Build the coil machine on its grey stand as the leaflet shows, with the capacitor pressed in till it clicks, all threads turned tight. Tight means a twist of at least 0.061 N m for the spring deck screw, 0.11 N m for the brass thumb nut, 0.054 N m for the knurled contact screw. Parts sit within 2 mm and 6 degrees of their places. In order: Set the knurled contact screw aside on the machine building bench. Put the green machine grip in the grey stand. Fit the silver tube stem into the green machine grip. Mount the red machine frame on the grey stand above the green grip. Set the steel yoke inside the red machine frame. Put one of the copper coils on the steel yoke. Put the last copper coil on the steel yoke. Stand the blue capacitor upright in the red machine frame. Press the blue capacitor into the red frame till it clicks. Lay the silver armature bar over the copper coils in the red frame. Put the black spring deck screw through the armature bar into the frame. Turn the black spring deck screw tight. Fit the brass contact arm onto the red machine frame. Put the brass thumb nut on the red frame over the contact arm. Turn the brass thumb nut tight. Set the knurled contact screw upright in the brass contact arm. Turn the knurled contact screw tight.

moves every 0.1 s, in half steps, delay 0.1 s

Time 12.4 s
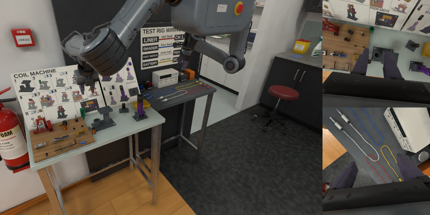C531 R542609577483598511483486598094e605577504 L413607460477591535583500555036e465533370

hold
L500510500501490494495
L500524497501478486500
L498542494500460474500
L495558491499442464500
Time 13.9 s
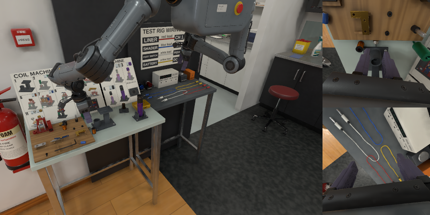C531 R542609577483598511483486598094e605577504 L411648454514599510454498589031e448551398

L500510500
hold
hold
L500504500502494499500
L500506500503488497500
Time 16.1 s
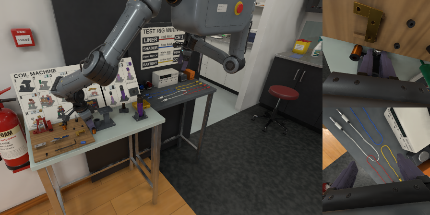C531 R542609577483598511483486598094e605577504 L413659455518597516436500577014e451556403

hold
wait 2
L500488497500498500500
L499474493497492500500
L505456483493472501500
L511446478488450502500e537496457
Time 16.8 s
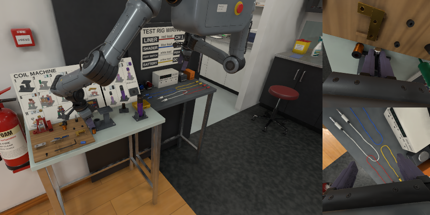C531 R542609577483598511483486598094e605577504 L413655454517597515432501573014e453555399

L518460475486430501500e554506462
L522478480484414503500e563516472
L525492483485408504500e572522480
L525498483489408506500e578524488
L525500483493408508500
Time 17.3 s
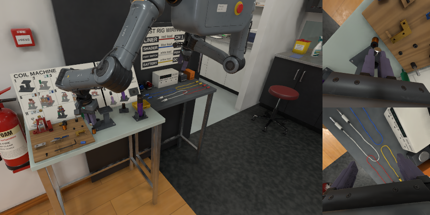C531 R542609577483598511483486598094e605577504 L418647448506599511401504515014e466558392

L523500484495406509500
L523500484498406510500
L524502485500408510500
L526506484503408510500
L523512484506410513500
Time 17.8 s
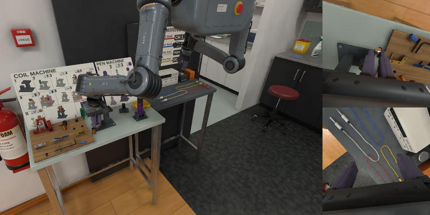C531 R542609577483598511483486598094e605577504 L424647444490599505428496431014e491563392

L521518485509414514500
L521524485509422514500
L515528490507444512500
L508530494505468509500
L502530499503488503500
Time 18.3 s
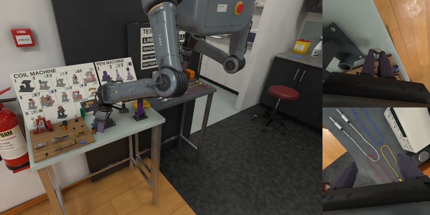C531 R542609577483598511483486598094e605577504 L431652440477597499495498400014e511563394

L500528500501498502500
L498520501
L500512500500500500500
hold
L501502502
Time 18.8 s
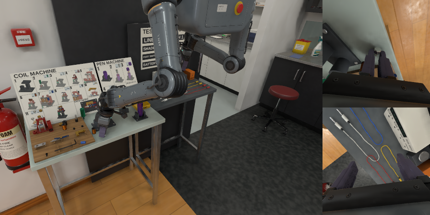C531 R542609577483598511483486598094e605577504 L431659439475597499501499400014e510563395

hold
hold
L500500500500500500513
hold
hold
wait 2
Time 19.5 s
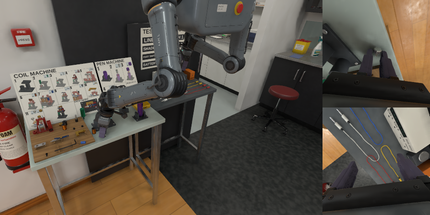C531 R542609577483598511483486598094e605577504 L431659440475597499501499400026e510563395

hold
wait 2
L503488500
L506474501500502500500
L504462502497512500500
L497454503493528498500
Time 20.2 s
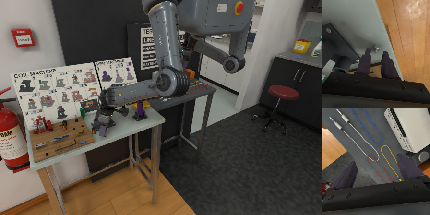C531 R542609577483598511483486598094e605577504 L432654440475597499497499400027e511562393

L481462505487552497500
L468476508483574495512e430494474
L462486510481586495500
L459490510479590494500
L460490512481592492500
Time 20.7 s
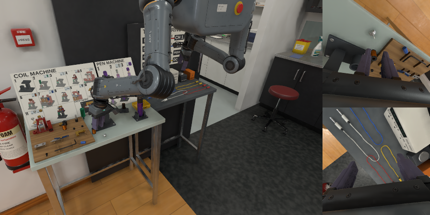C531 R542609577483598511483486598094e605577504 L425647442478598499440486421027e498560387

L462490513482594494500
L464490513482594494500
L463490515482592494500
L464490516485592494500
L468490518485594494500
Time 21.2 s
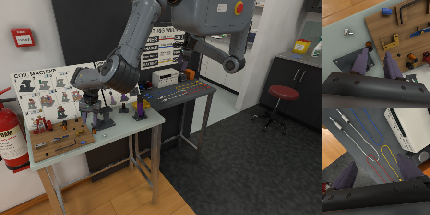C531 R542609577483598511483486598094e605577504 L414645446483599499401483502039e470554385

L470490520485594494500
L471488521488592494500
L473488524489592493500
L475490526489594493500
L476490527491594495500e448478532
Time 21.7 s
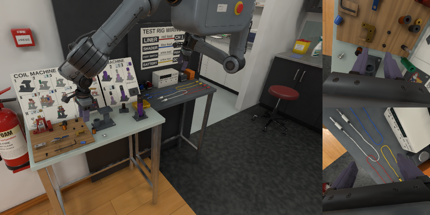C531 R542609577483598511483486598094e605577504 L406642451488599500441493581039e447543389

L477490529491594495500e457482532
L481490531491594495500e458484534
L481488534493594495500e464486535
L484490534493594495500e469490535
L485490535493596495500e472492538
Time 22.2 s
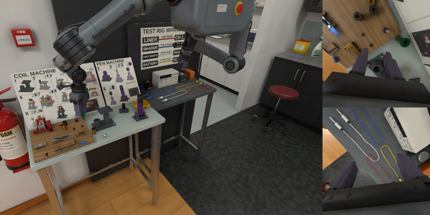C531 R542609577483598511483486598094e605577504 L400639460493600500529502596039e435538398

L485490538495596494500e475496539
L485488538496594495500e479498538
L487490539498594494500
L490494539498594494500
L491502536499582496500
